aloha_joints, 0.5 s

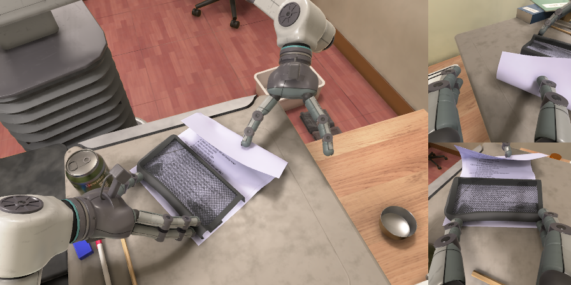R joints 75 25 -82 72 -65 56 -167, 575 84 57, -15 73 -67, 97 25 5, 126, tips 0 -76 146, 12 74 147, -12 74 147. L joints 5 49 3 99 -88 49 -149, 605 331 76, 63 -56 -53, -70 -71 -8, 126, tips 0 75 145, 12 -74 147, -12 -74 147. Torso joints 185. Camera 875 51 571, -55 27 -79, 51 86 -7
[0.093, 0.855, 0.057, 1.727, -1.544, 0.849, -2.596, 1.00, 0.000, 0.075, 0.145, 0.012, -0.074, 0.147, -0.012, -0.074, 0.147, 1.315, 0.436, -1.440, 1.257, -1.141, 0.982, -2.919, 1.00, 0.000, -0.076, 0.146, 0.012, 0.074, 0.147, -0.012, 0.074, 0.147, 0.185]

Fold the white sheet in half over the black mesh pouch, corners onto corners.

[0.096, 0.854, 0.054, 1.725, -1.546, 0.848, -2.595, 1.00, 0.000, 0.076, 0.146, 0.012, -0.074, 0.147, -0.012, -0.073, 0.147, 1.295, 0.423, -1.442, 1.235, -1.145, 0.970, -2.936, 1.00, 0.000, -0.075, 0.146, 0.012, 0.074, 0.147, -0.012, 0.073, 0.147, 0.185]
